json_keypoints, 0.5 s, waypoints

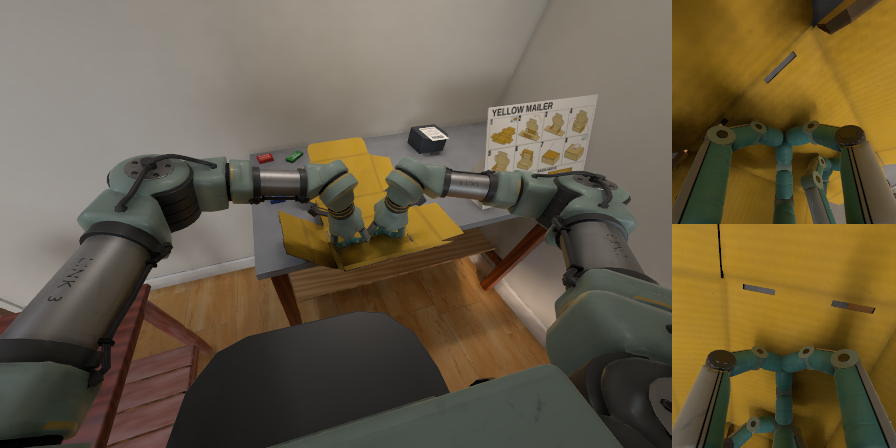R 498 -248 2, 25 1 -97, -93 30 -24, 0, tips 0 -9 132, 7 2 130, -6 3 131. L 482 -152 6, 12 -23 -97, 98 -10 14, 3, tips 0 12 133, 9 -5 133, -5 -3 133. Base. Camera 102 -19 504, 67 -15 -73, -22 -97 0
{"right": {"points": [467.9, -249.2, 118.1, 507.4, -251.0, 4.4, 488.9, -245.1, -0.4], "thumb": [0.0, -8.6, 131.8], "index": [6.9, 2.2, 130.1], "middle": [-6.0, 3.4, 131.0]}, "left": {"points": [468.5, -123.8, 122.2, 493.5, -153.1, 8.0, 471.2, -150.8, 4.7], "thumb": [0.0, 11.8, 132.7], "index": [8.7, -5.2, 132.7], "middle": [-5.4, -3.0, 132.7]}, "base": [0.0, 0.0, 0.000]}

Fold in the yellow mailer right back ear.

{"right": {"points": [468.8, -257.9, 191.0, 529.9, -265.6, 82.7, 467.9, -245.7, 67.0], "thumb": [0.0, -31.9, 134.3], "index": [27.6, 16.0, 132.8], "middle": [-27.5, 16.7, 132.9]}, "left": {"points": [468.6, -123.4, 110.7, 492.5, -152.6, -3.7, 472.8, -150.6, -6.5], "thumb": [0.0, 5.7, 132.0], "index": [4.2, -2.5, 131.0], "middle": [0.0, -0.5, 130.9]}}
